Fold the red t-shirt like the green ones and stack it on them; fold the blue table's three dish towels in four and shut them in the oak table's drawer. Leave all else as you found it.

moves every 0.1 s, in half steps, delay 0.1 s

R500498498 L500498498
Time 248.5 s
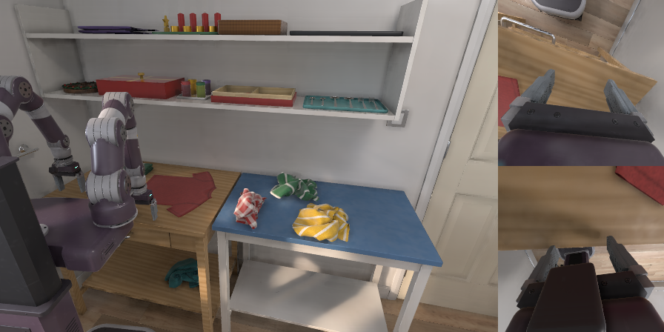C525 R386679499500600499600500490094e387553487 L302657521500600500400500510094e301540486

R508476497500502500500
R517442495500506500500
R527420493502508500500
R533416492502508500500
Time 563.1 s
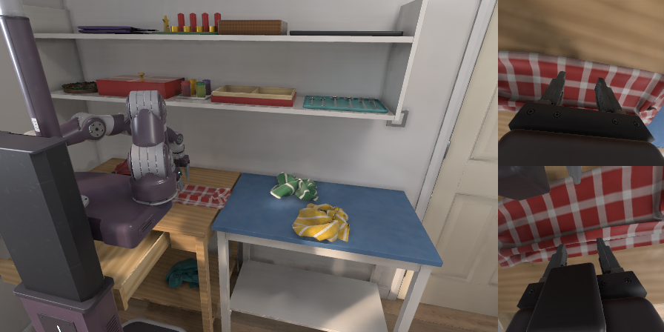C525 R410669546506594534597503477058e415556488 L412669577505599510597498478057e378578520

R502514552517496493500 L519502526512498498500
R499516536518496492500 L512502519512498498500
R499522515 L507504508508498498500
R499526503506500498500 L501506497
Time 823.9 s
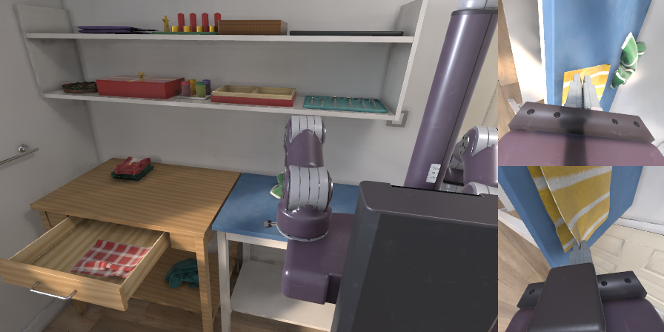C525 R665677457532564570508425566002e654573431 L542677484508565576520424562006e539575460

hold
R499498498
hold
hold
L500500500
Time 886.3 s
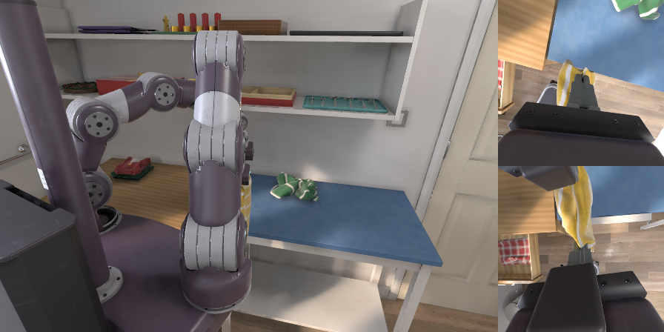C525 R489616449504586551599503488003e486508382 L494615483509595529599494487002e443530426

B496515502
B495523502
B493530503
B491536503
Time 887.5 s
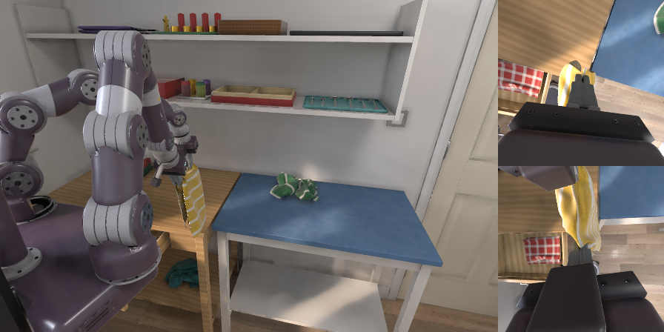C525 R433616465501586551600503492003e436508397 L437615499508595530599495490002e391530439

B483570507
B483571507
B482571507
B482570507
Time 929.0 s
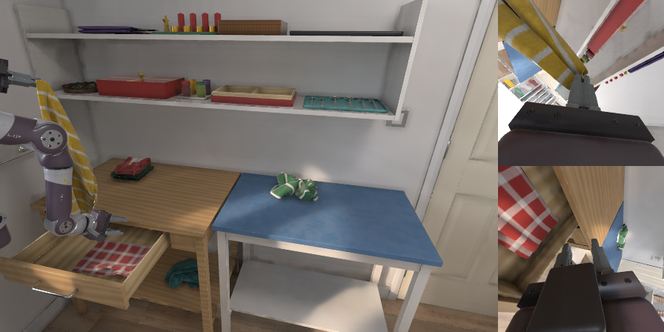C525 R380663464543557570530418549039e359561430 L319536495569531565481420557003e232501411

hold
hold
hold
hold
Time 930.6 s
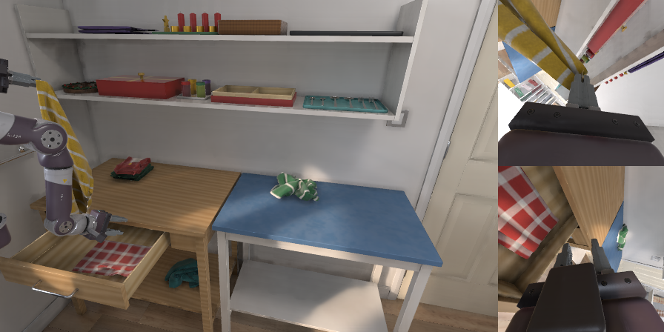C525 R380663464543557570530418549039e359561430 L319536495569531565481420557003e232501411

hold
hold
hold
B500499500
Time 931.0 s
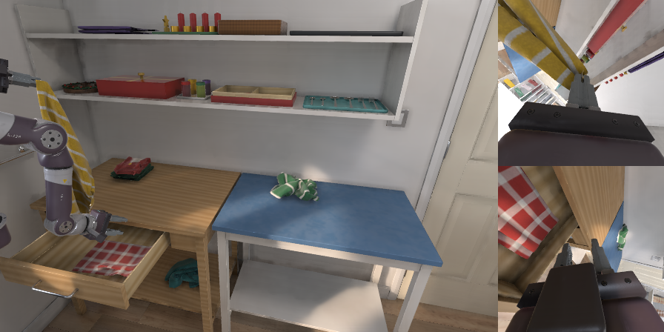C525 R380663464543557570530418549039e359561430 L319536495569531565481420557003e232501411

B501494501
B502488501
B502481502
B503473503
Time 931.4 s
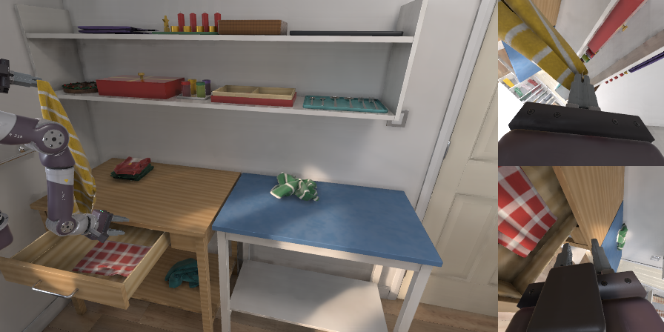C525 R381663464543557570530418549039e361561429 L320536495569530566481420557003e234501410

B504466504
B505460504
B505455504
R502500499 B506450505
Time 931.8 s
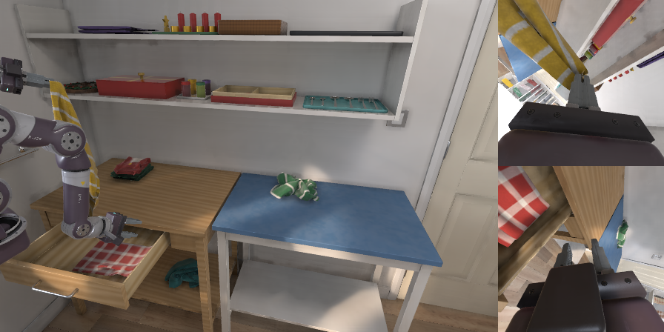C525 R397663460542557570529418549039e374561426 L336536490568531566481420557003e247501406

B507445506
B508440506
B508436507
B508433507
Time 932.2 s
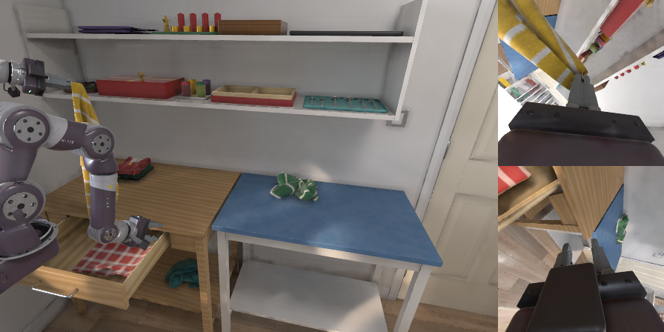C525 R419663455541557571528418550039e396561421 L358536484567531568480420556003e270501398

B508431507
B509430507
B509428508
B509427508
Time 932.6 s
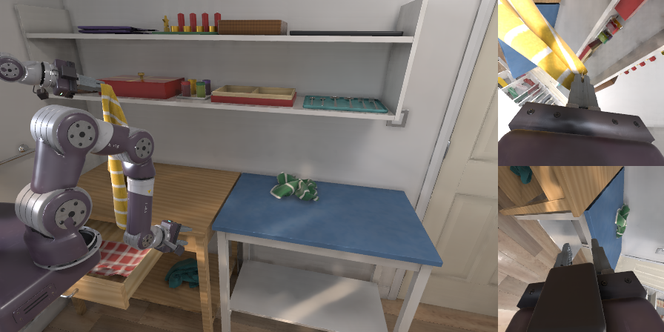C525 R443663450539557572528418550039e424561415 L382536478566531569479420556003e298501390

B509428507
B509429507
B509430507
B508433507
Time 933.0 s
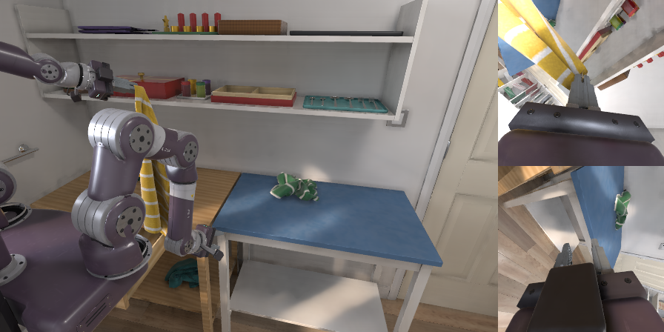C525 R476663444537557573526418551039e454561409 L414536470564531571477420555003e329501381

B507437507
B507440506
B507445506
B507450505
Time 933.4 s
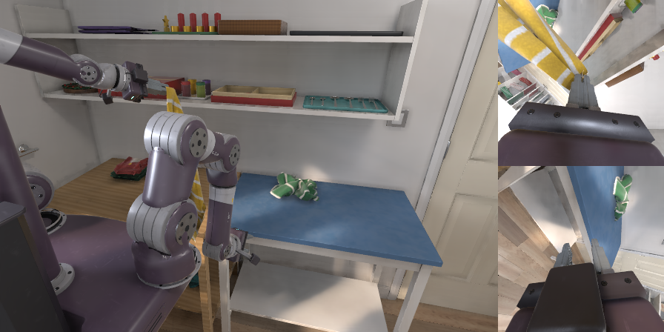C525 R501663440536557574525418552039e481561405 L438536465563531572476420555003e356501374

B506455505
B505460504
B504466504
B503473503
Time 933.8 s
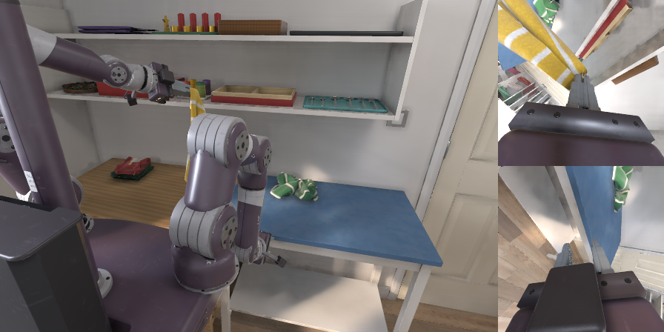C525 R519664438535558574525418552039e500561402 L456536462561531573475420555003e375501370

B502480502
B501487501
B501494501
B501495501
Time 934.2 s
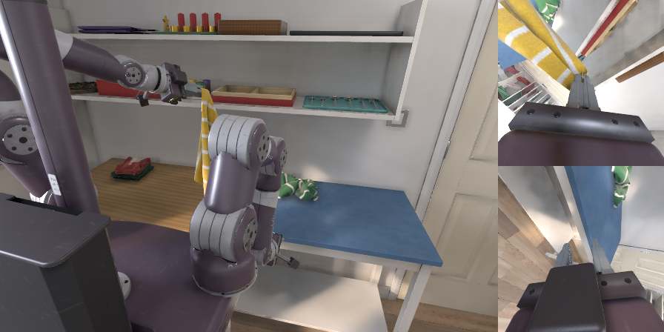C525 R526664437535557574524418552039e508561401 L463536461561531573475420555003e384501367

B502488501
B503477502
B505466504
B507457505
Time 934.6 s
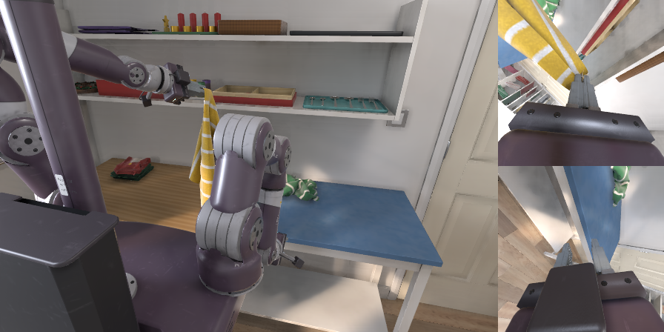C525 R529663437535557574524418552039e514561400 L465536461561530573474420555003e390501366

B508449506
B509443507
B510438508
B511434508
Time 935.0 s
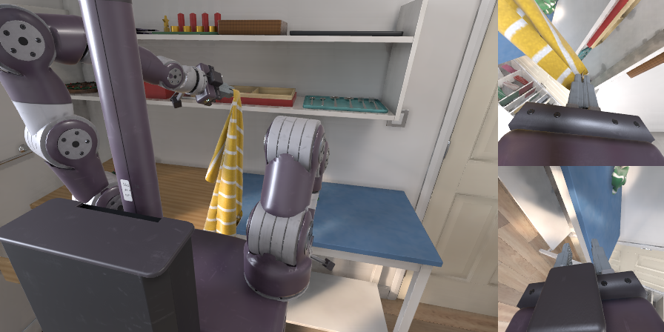C525 R553663435533557575523418553039e534561399 L489536457559531574474420554003e411501363

B511433508
B510433508
B510436508
B510440507
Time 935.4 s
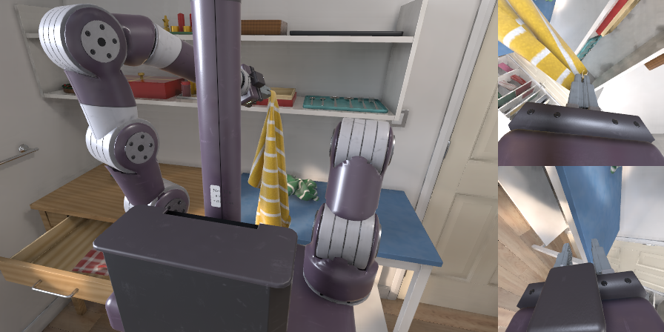C525 R581664434531558576522418553039e562561397 L516536455557531576472420553003e439501358

B509445506
B507453506
B506462505
B504471504
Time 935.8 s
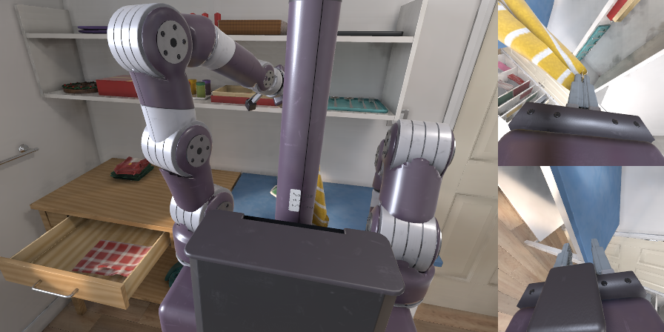C525 R602664434529558576521418554039e585561397 L537536453556531577472420553003e463501355

B503481502
B501491501
hold
L492498500
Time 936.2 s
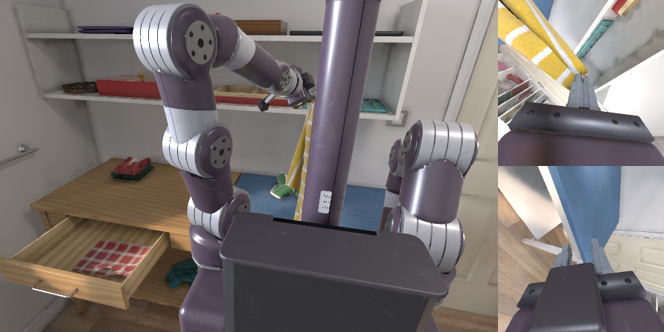C525 R608664434529558577521418554039e593561396 L543536452555531577471420553003e472501354

hold
hold
hold
hold
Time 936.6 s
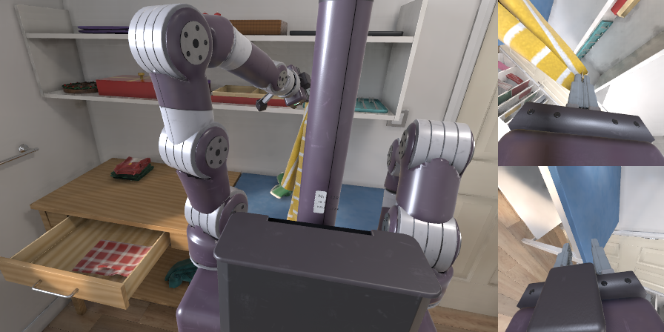C525 R607663434529557577520418554039e593561396 L542536453556531577471420553003e472501354

hold
hold
hold
hold
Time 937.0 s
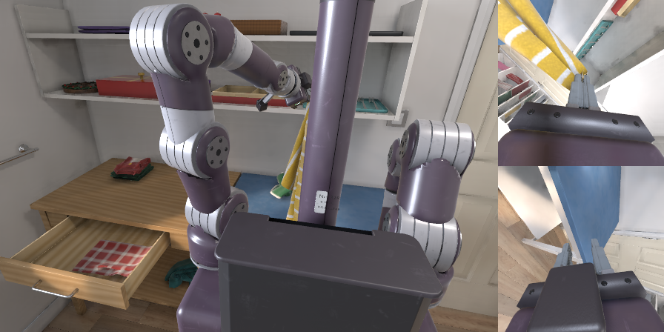C525 R607663434529557577520418554039e593561396 L542536453556531577471420553003e472501354

hold
hold
hold
hold
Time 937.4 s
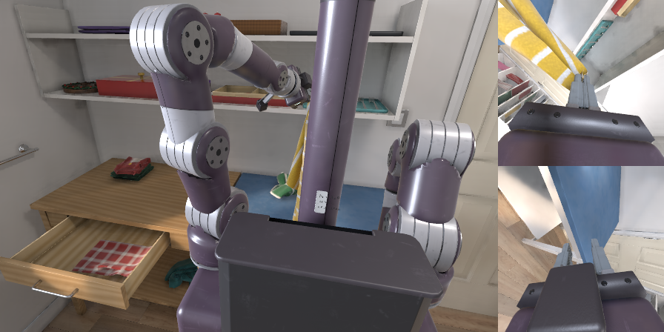C525 R608663434529557577520418554039e593561396 L543536453556531577471420553003e472501354

hold
hold
hold
hold
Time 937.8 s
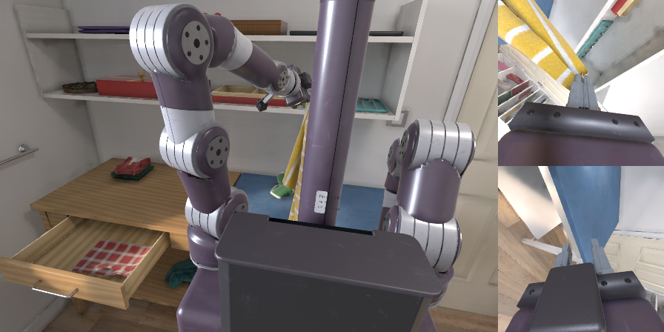C525 R607663434529557577520418554039e593561396 L542536453556531577471420553003e472501354

hold
hold
hold
hold
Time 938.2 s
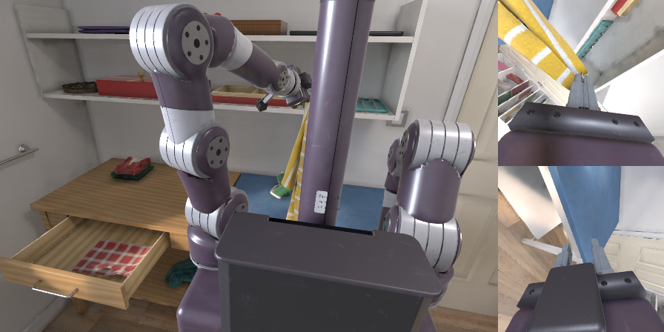C525 R607663434529557577520418554039e593561396 L542536453556531577471420553003e472501354

hold
hold
hold
hold
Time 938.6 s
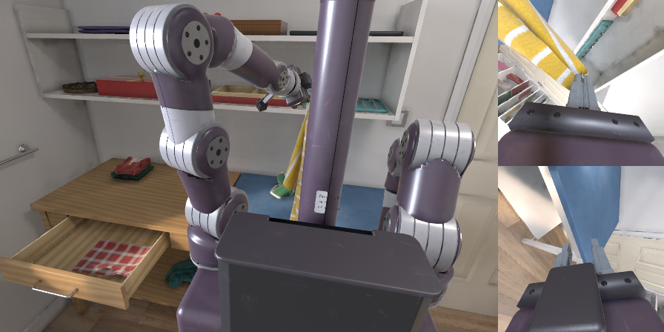C525 R607663434529557577520418554039e593561396 L542536453556531577471420553003e472501354

hold
hold
hold
hold
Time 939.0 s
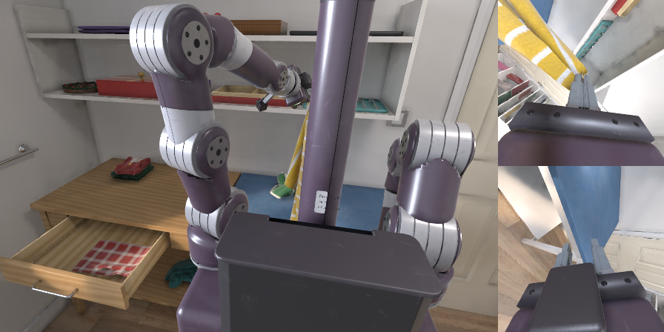C525 R607663434529557577520418554039e593561396 L542536453556531577471420553003e472501354

hold
hold
hold
hold
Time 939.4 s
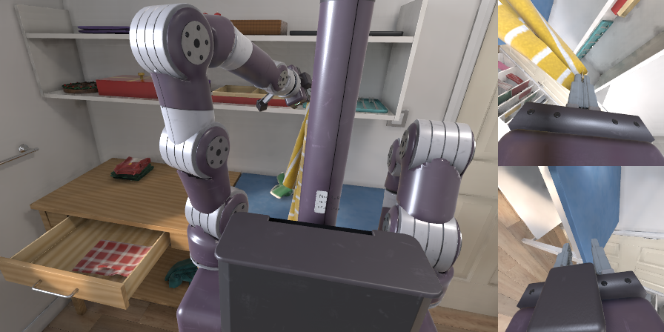C525 R607663434529557577520418554039e593561396 L542536453556531577471420553003e472501354

hold
hold
hold
hold
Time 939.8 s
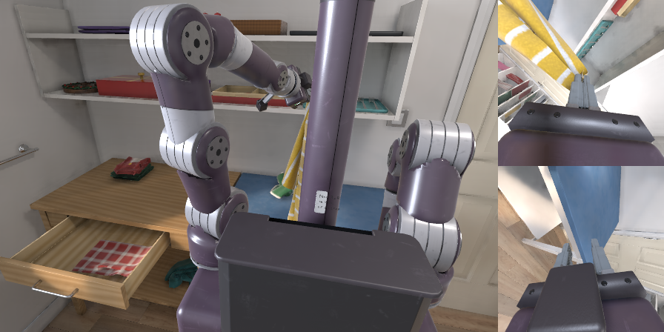C525 R607663434529557577520418554039e593561396 L542536453556531577471420553003e472501354

hold
hold
hold
hold
